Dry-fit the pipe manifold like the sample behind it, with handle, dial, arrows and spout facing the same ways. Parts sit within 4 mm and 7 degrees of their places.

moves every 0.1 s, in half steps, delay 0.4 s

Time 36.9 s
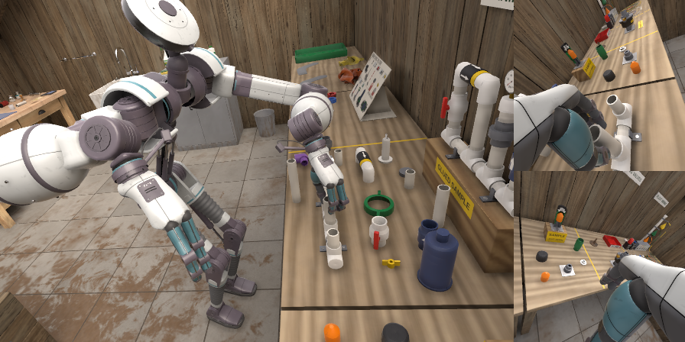C532 R443605358500600500561500421119t521486652i530630654m506630655e311567382 L527652436502600498455503589031t521468653i534416655m508418654e537616573

L592500471503470501500t500505500e504486466
L607522465501466502500m500498500e499496460
L608526462500464500500i500499500e496502457
L608526462500464500500e496500450
L607524465499464498500e494500446
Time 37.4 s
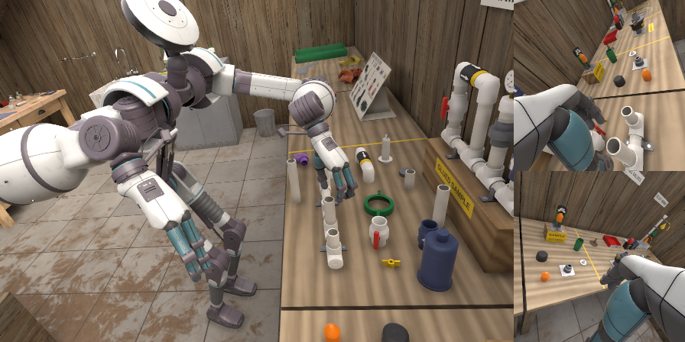C532 R443605358500600500561500421119t521486652i530630654m506630655e311567382 L533639434502600498448503586062t521483653i534401655m509401654e539610569

L607526465499466498500e493498443
L608524464499466498500e491494437
L608526464499464498500e488494432
L607528465499464498500e485492424
L597536467499466498500e481494424
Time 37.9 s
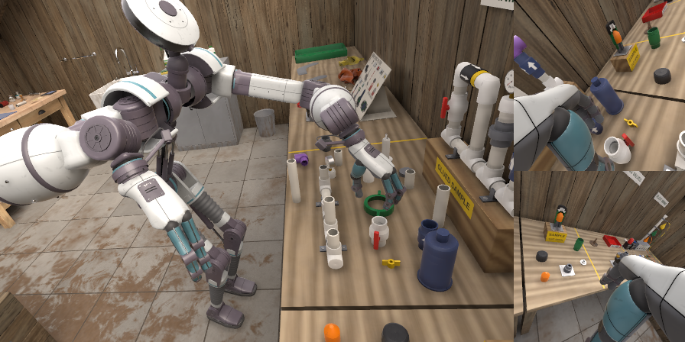C532 R443605358500600500561500421119t521486652i530630654m506630655e312567382 L563645424500600500423500563066t521486653i533399655m509399654e538609555

L583538472499470498500e480496426
L552530484501480497500
hold
hold
hold
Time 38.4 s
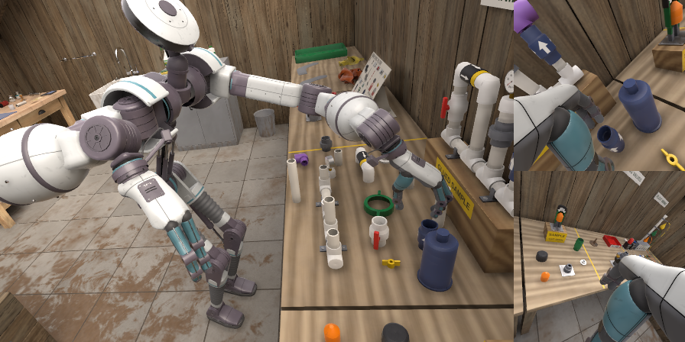C532 R443605358500600500561500421119t521486652i530630654m506630655e312567382 L587651416499600500408499540066t521485653i533399655m509399654e535607539

L501530504t500498500i500502500m500502500
L501558504t500494500i500505500m500505500
L501572504t500491500i500508500m500508500
L503554501t500489500i500510500m500510500
L500532500t500490500i500511500m500511500
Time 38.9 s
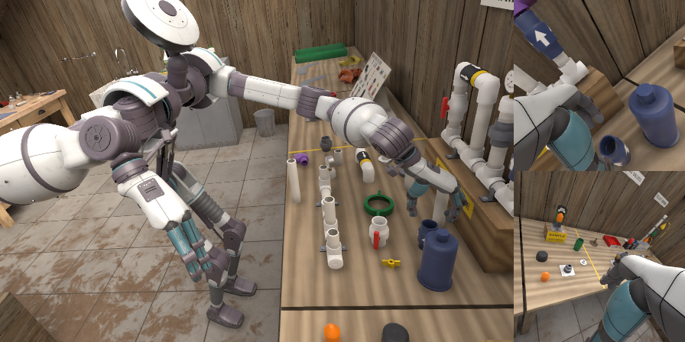C532 R443605358500600500561500421119t521486652i530630654m506630655e311567382 L593655414499600500405499532066t521485653i533399655m509399654e533607533

Lt500490500i500506500m500510500
Lt500497500i500506500m500505500
Lt500500499i500503499m500501499
Lt501494498i500505499m500504498
Lt501486497i499507498m500506497
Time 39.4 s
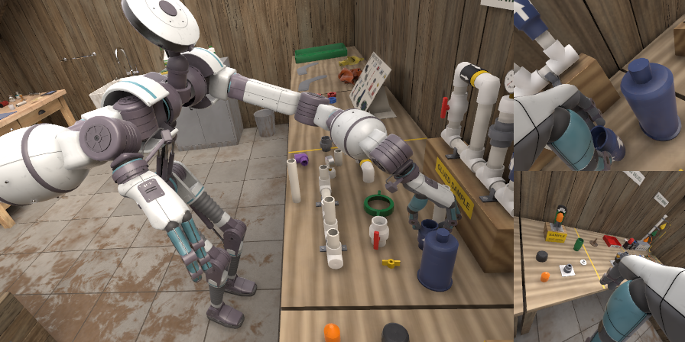C532 R443605358500600500561500421119t521486652i530630654m506630655e311567382 L594668415499600500405499532040t521473653i533413655m509413655e531613533

Lt501489498i499505499m500505499
Lt501489498i499505499m500506498
hold
Li500506499
hold
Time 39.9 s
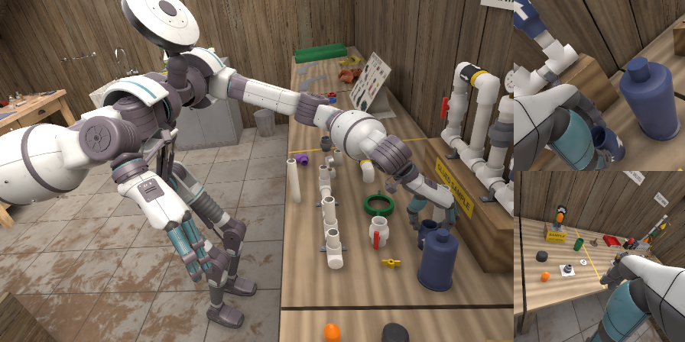C532 R443605358500600500561500421119t521486652i530630654m506630655e311567382 L593668414500600500405500532037t521472653i534415655m509414654e531613533

hold
L500462500500506500500e511478511
L498426501500512500500e520462518
L489396500499524498500t501488498e524454527
L474400499500532500500t501487498i499507499m500507498e521462533
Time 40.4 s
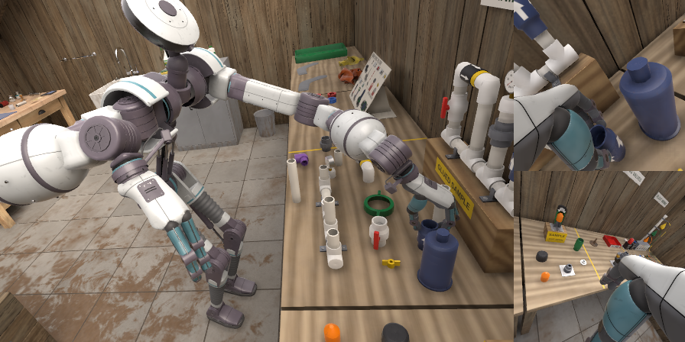C532 R443605358500600500561500421119t521486652i530630654m506630655e311567382 L593668414500600500405500532037t521472653i534415655m509414654e531613533

L452406497498538501500t501485497i498508498m500508497e520466535
L430422497500538500500m500509497
L414436493500540500500
L405450492501538502500t502485497i499508498
L398460492501538502500e508496525
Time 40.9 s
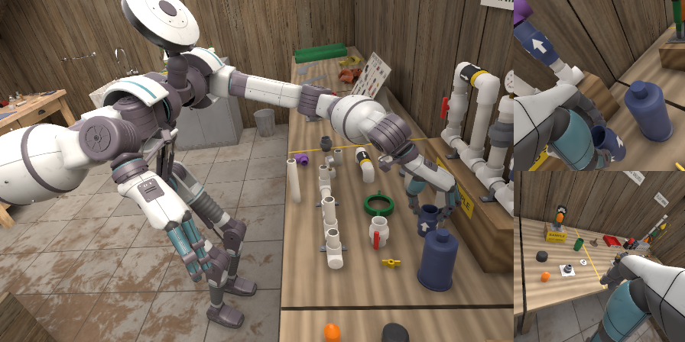C532 R443605358500600500561500421119t521486652i530630654m506630655e311567382 L591650414501600500411501546036t521471653i534415655m509414655e535606538

L396464493498538501500e507494523
L395470494498540501500e505498517
L392472493501540502500e502500510
L392478493501538502500e501502504
L394476492501538502500
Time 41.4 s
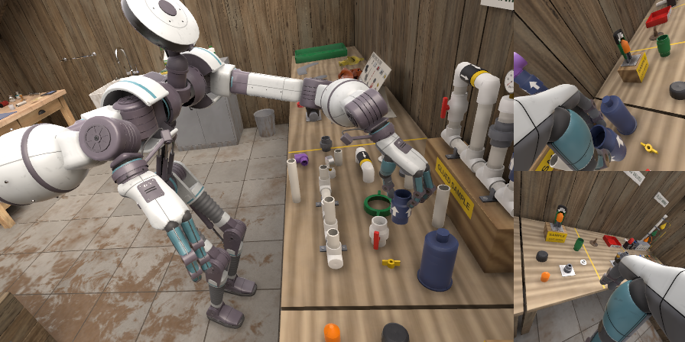C532 R443605358500600500561500421119t521486652i530630654m506630655e311567382 L570635413502600500431501572036t521471653i534415655m509414655e538602546

L394476492499540503500
L396480493499538503500
L419502495501532502500
L445524498501522502500e495514498
L473526498501512502500e497512503
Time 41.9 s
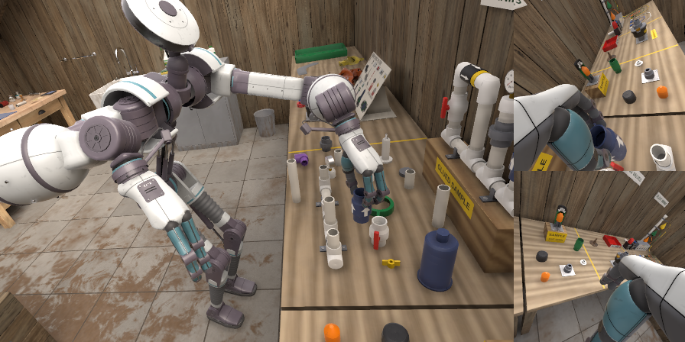C532 R443605358500600500561500421119t521486652i530630654m506630655e311567382 L543629412503600499459502591036t521471653i534415655m509414655e539602548

Le499504503
hold
hold
hold
hold
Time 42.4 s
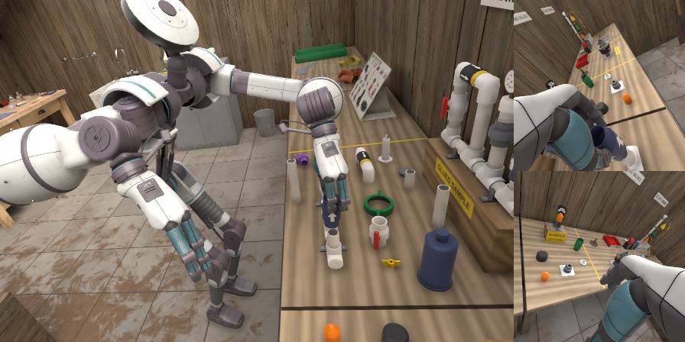C532 R443605358500600500561500421119t521486652i530630654m506630655e311567382 L525630411502600499482502598036t521471653i534415655m509414655e538604547

L499520498499502498500
L501540497498502494500
L499542498
L500524500
L500514500
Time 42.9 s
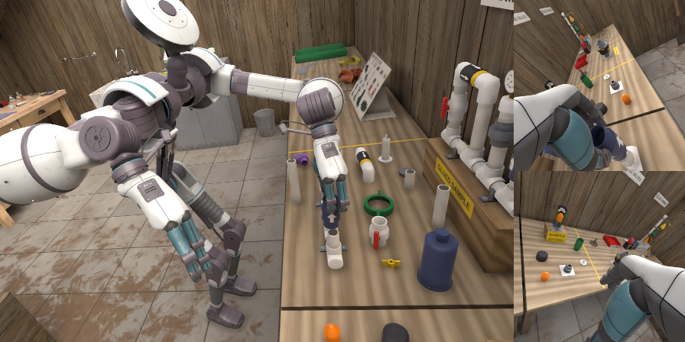C532 R443605358500600500561500421119t521486652i530630654m506630655e311567382 L525630411502600498483502598036t521471653i534415655m509414655e538604547

L500512500
L500510500
L500510500
hold
hold
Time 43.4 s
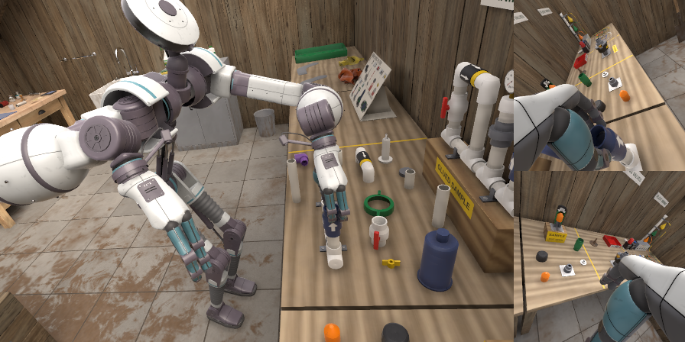C532 R443605358500600500561500421119t521486652i530630654m506630655e311567382 L525638410504600498483503599036t521471653i534415655m509414655e537609548

L500500500
hold
hold
hold
hold
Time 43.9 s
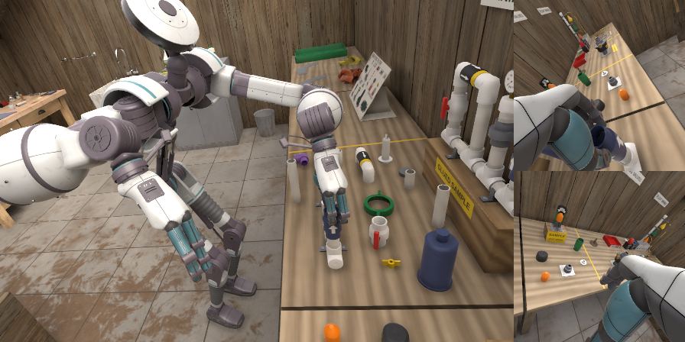C532 R443605358500600500561500421119t521486652i530630654m506630655e311567382 L525640410504600498483503599036t521471653i534415655m509414655e537610549

L500508500
L500518500
L500522500
L500518500
L498510501
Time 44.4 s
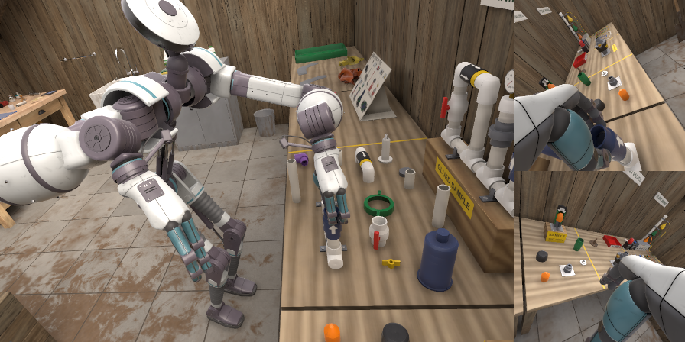C532 R443605358500600500561500421119t521486652i530630654m506630655e311567382 L525640410504600498483503599036t521471653i534415655m509414655e537610549

hold
L500506500
L500506500502500499500
hold
hold
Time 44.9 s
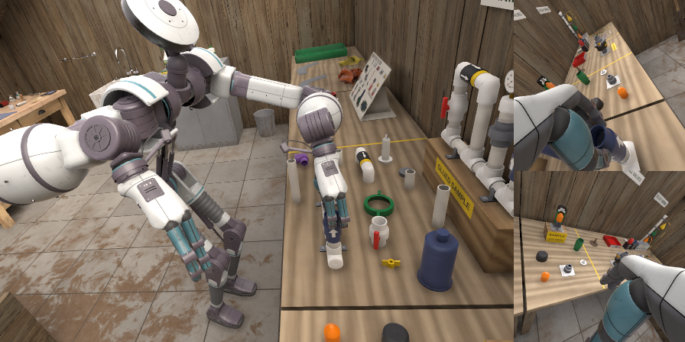C532 R443605358500600500561500421119t521486652i530630654m506630655e311567382 L525643410504600497483503599036t521471653i534415655m509414654e536612549

L500504500t502489498i499506499m500507498
L501502502t501496499i500502499m500502499
L500500500t500501500i500499500m500499500
L500500500
L500498500t500501500m500499500
L500494500t500501500i500499500m500498500
L500472500t500503500i500497500m500496500e506482500
L501450502500498500500t500507500i500491500m500493500e509468496
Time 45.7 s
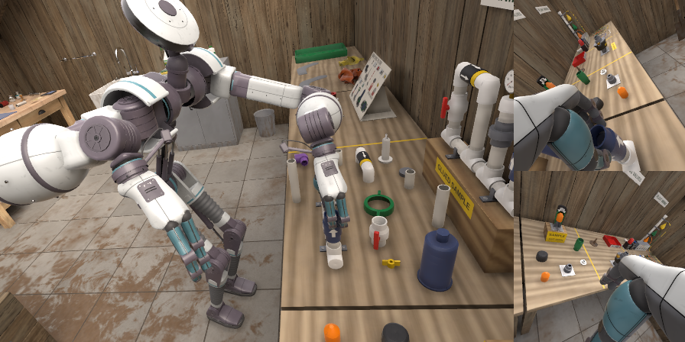C532 R443605358500600500561500421119t521486652i530630654m506630655e311567382 L525643411505600498483503599038t521472653i534414655m509414654e536612549

L511448506500488500500t500509500i500489500m500491500e510468498
L523466510501476502500t500510500i500489500m500490500e507480502
L537494513501466502500m500493500
L547512516501462502500t500503501
L550526517501460502500
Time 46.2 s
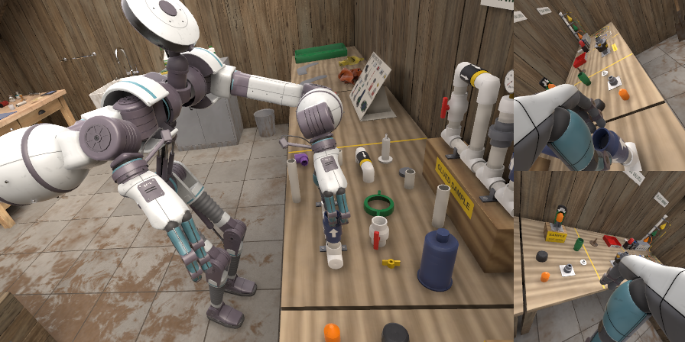C532 R443605358500600500561500421119t521486652i530630654m506630655e311567382 L525638411505600498483503599046t521476653i534410655m509409655e537609548

L550528517501460502500
L548530518500460500500
L548528518500460500500
L548528518500462500500e497508503
L548528518500462500500
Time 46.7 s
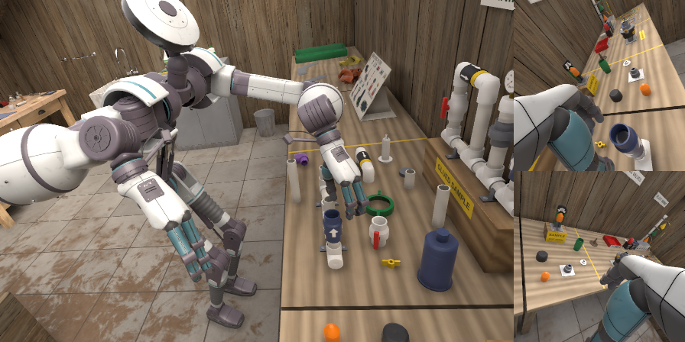C532 R443605358500600500561500421119t521486652i530630654m506630655e311567382 L534636414503600499456502590066t521486654i534399655m509399655e538608550

L548528520500460500500
L548530518501460502500
L550528517500462500500
L547532516500462500500
L541538516500460500500e493512488
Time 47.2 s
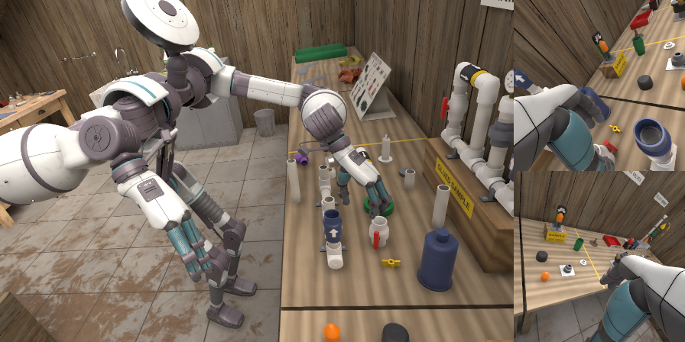C532 R443605358500600500561500421119t521486652i530630654m506630655e311567382 L547643419502600500428501569066t521485654i534399655m509399655e537611551

L533540513500462500500
L520526507502476499500
hold
hold
hold
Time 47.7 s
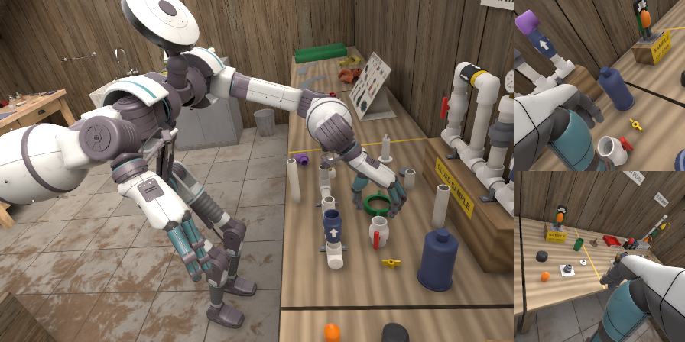C532 R443605358500600500561500421119t521486652i530630654m506630655e311567382 L559652423500600500408500540066t521485654i534399655m509399655e535615549

L500500500
hold
L501516502t500496500i500503500m500504500
L501544504t500493500i500507500m500507500
L502564506t500490500i500510500m500510500
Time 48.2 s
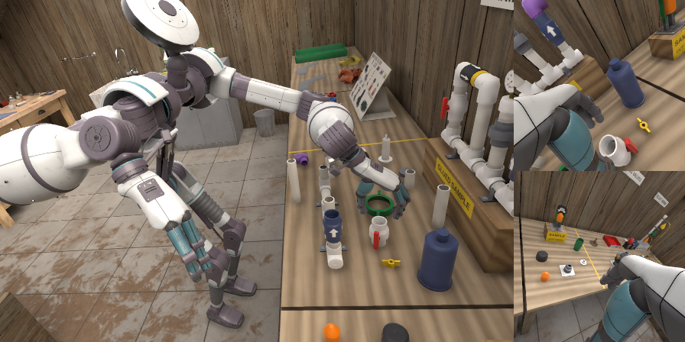C532 R443605358500600500561500421119t521486652i530630654m506630655e311567382 L561655424500600500405500530066t521485654i534399655m509399655e534616547

L501562504t500489500i500511500m500510500
L503542501t500489500i500511500m500511500e493516505
L500522500t500495500i500506500m500505500e499506503
Lt500500499e501500502
Lt501493498i499504499m500502499
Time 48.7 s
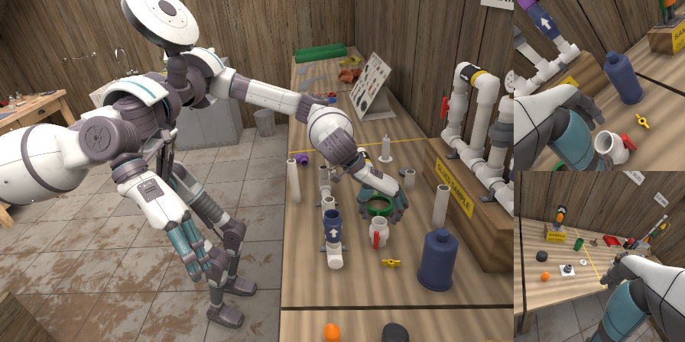C532 R443605358500600500561500421119t521486652i530630654m506630655e311567382 L561662425500600501405500530053t521479654i534406655m509406655e533620548

Lt501487497i499507498m500505498
Lt502483496i499509497m499507497
Li499508498
Lt502483496i499509498m500507498
hold
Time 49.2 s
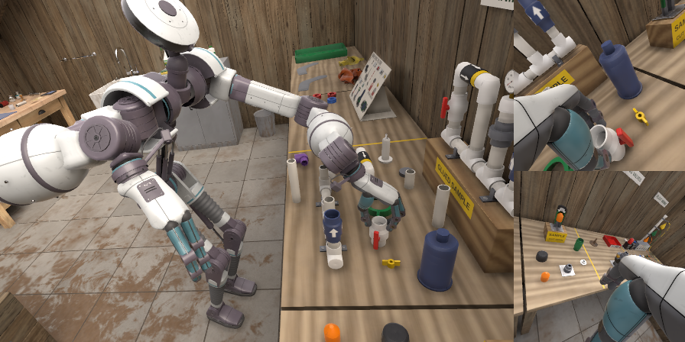C532 R443605358500600500561500421119t521486652i530630654m506630655e311567382 L562668425500600500405500530037t521471653i534414655m509415654e532623549

Lt501484497
hold
hold
hold
hold
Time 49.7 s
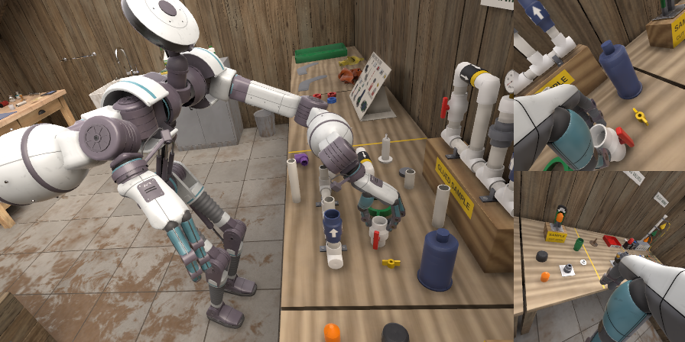C532 R443605358500600500561500421119t521486652i530630654m506630655e311567382 L562668425500600500405500530035t521470653i535415655m509415654e532622549

hold
L501502497
hold
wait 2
L500462500498504501500
L499424503498512501500e518464514
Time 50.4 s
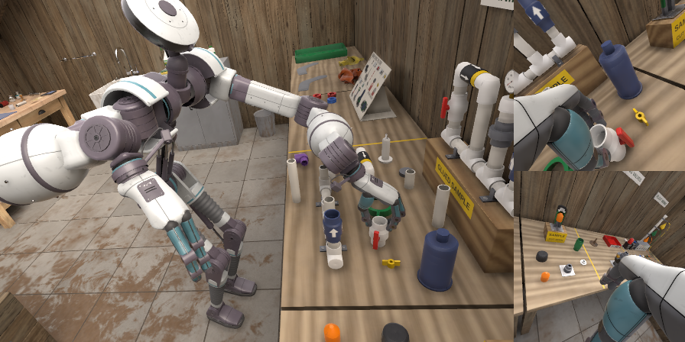C532 R443605358500600500561500421119t521486652i530630654m506630655e311567382 L562668425500600500405500530035t521470653i535415655m509415654e532622549

L493398522499524498500e528452539
L483404545500534500500e528456566
L473420573500540500500e524468596
L468434590500540500500e518476613
L463454603500540500500e509484623
L461460603501540502500e504484625
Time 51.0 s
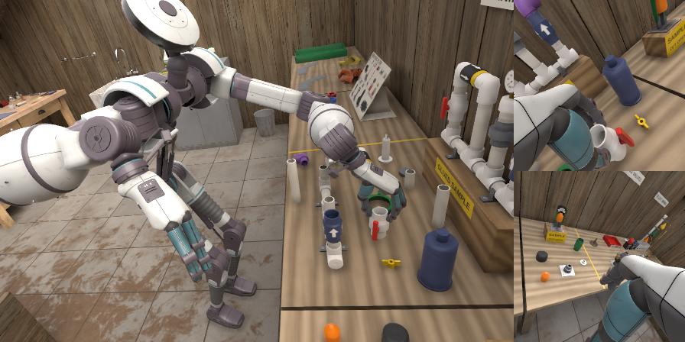C532 R443606357500600500561500421119t521486652i530630654m506630655e311567382 L561656426500600500408500538035t521470653i535415655m509415654e535617552

L460464606501540502500e495482626
L460466606501540502500e489482627
L462466605499540503500e483478627
L460468606499540503500e477478623
L460468608501540502500e472474620
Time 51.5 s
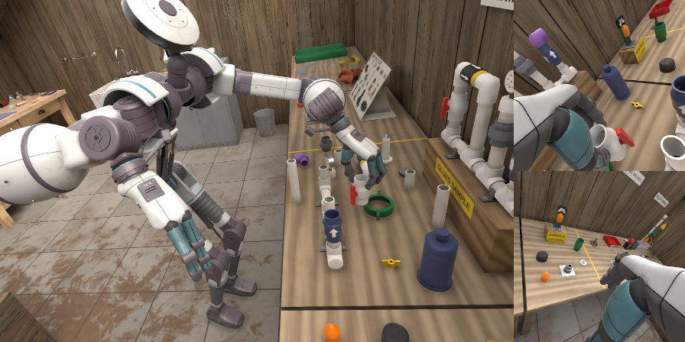C532 R443605358500600500561500421119t521486652i530630654m506630655e311567382 L553640448502600500426502567035t521470653i535415655m509415654e539611580

L460466608501540502500t503484497i498510498e467470618
L462468605501540502500e461468614
L462472601499538503500
L469496581499532503500
L479520556501524502500
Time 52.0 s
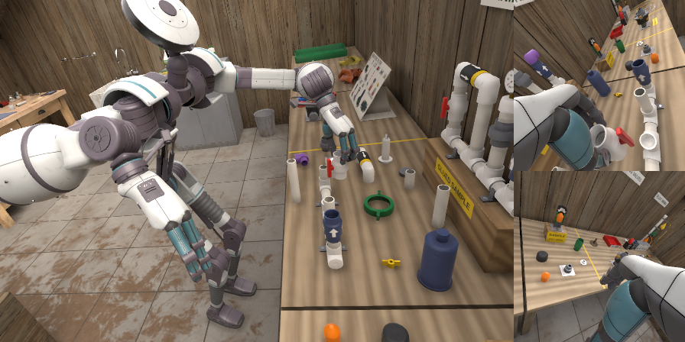C532 R443605358500600500561500421119t521486652i530630654m506630655e311567382 L542631477503600498457503590035t521470653i535415655m509415654e533604617

L491524527
hold
L502500499501502502500
hold
L499500503501500502500
